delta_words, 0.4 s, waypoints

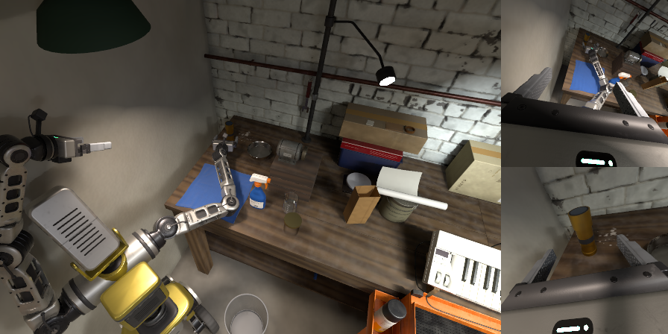R -146 990 1188, 11 23 97, 99 1 -12, 110. L -490 525 608, 37 54 76, 93 -13 -36, 110. Base. Camera 1100, 0 72 69, 100 1 0

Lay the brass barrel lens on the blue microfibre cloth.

R right 6 down 24 away 71 tipnear 3 cw 7 close 22 L right 0 B500500500
